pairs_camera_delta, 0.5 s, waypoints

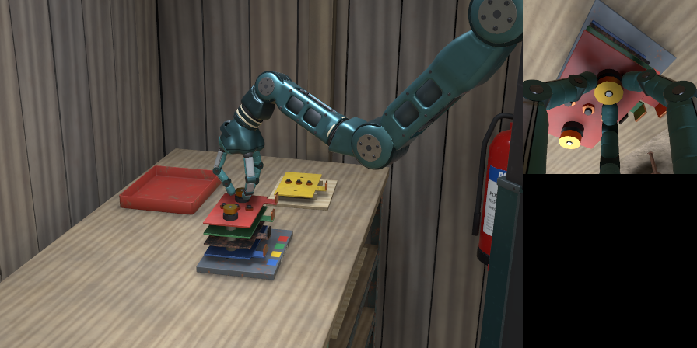R -41 34 1589, 1 94 34, 99 5 -16, 30, tips 0 -24 152, 20 11 152, -20 12 152. Base. Camera 1555, 0 -94 -34

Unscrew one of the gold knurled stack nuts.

position x=+0 y=+1 z=-1 rotation rx=-0.1 ry=+3.1 rz=+1.2 grip=-21 thumb thumb_x=+0 thumb_y=+11 thumb_z=-5 index index_x=-15 index_y=-9 index_z=-8 middle middle_x=+15 middle_y=-8 middle_z=-6 | base forward=+0 left=+0 turn_left=+0.0
